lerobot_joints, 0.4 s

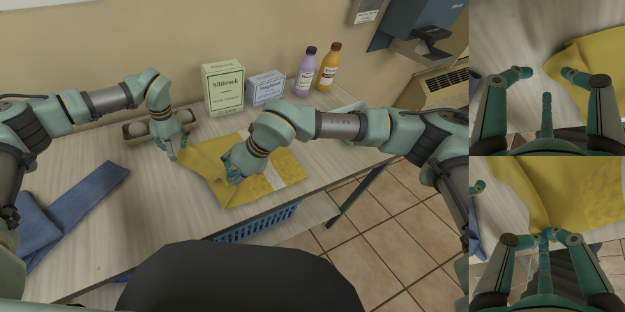R joints 80 22 -90 113 -128 80 10, 435 41 963, 8 38 -92, -50 -78 -37, 0, tips 0 -7 140, 9 -4 145, -7 -3 146. L joints 80 40 -89 85 -128 100 -29, 555 251 918, -1 0 -100, 72 -69 0, 52, tips 0 34 147, 29 -17 146, -30 -17 147. Torso joints 421. Base. Head 5 50. Camera 104 8 1452, 64 5 -77, 9 -100 0
{"right_j1.pos": 80.4, "right_j2.pos": 22.5, "right_j3.pos": -90.1, "right_j4.pos": 113.2, "right_j5.pos": -127.8, "right_j6.pos": 79.8, "right_j7.pos": 10.2, "right_grip.pos": 0, "right_thumb_x.pos": 0.0, "right_thumb_y.pos": -6.8, "right_thumb_z.pos": 139.6, "right_index_x.pos": 8.8, "right_index_y.pos": -4.3, "right_index_z.pos": 145.1, "right_middle_x.pos": -7.3, "right_middle_y.pos": -2.7, "right_middle_z.pos": 146.5, "left_j1.pos": 79.8, "left_j2.pos": 39.6, "left_j3.pos": -89.4, "left_j4.pos": 84.7, "left_j5.pos": -128.2, "left_j6.pos": 100.4, "left_j7.pos": -29.4, "left_grip.pos": 37, "left_thumb_x.pos": 0.0, "left_thumb_y.pos": 33.9, "left_thumb_z.pos": 146.6, "left_index_x.pos": 29.2, "left_index_y.pos": -17.3, "left_index_z.pos": 146.4, "left_middle_x.pos": -30.0, "left_middle_y.pos": -17.2, "left_middle_z.pos": 146.6, "t1.pos": 421.3, "forward.pos": 0.0, "left.pos": 0.0, "turn_left.pos": 0.0, "pan.pos": 4.9, "tilt.pos": 50.0}

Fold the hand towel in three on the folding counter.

{"right_j1.pos": 80.4, "right_j2.pos": 22.5, "right_j3.pos": -90.0, "right_j4.pos": 113.2, "right_j5.pos": -127.8, "right_j6.pos": 79.8, "right_j7.pos": 10.2, "right_grip.pos": 24, "right_thumb_x.pos": 0.0, "right_thumb_y.pos": 6.2, "right_thumb_z.pos": 131.6, "right_index_x.pos": -28.5, "right_index_y.pos": -15.9, "right_index_z.pos": 113.7, "right_middle_x.pos": 30.4, "right_middle_y.pos": -17.4, "right_middle_z.pos": 112.1, "left_j1.pos": 76.3, "left_j2.pos": 36.6, "left_j3.pos": -86.5, "left_j4.pos": 83.0, "left_j5.pos": -131.6, "left_j6.pos": 100.9, "left_j7.pos": -9.6, "left_grip.pos": 37, "left_thumb_x.pos": 0.0, "left_thumb_y.pos": 33.7, "left_thumb_z.pos": 146.5, "left_index_x.pos": 29.6, "left_index_y.pos": -17.3, "left_index_z.pos": 146.3, "left_middle_x.pos": -29.7, "left_middle_y.pos": -17.1, "left_middle_z.pos": 146.5, "t1.pos": 421.4, "forward.pos": 0.0, "left.pos": 0.1, "turn_left.pos": 0.0, "pan.pos": 4.9, "tilt.pos": 50.0}
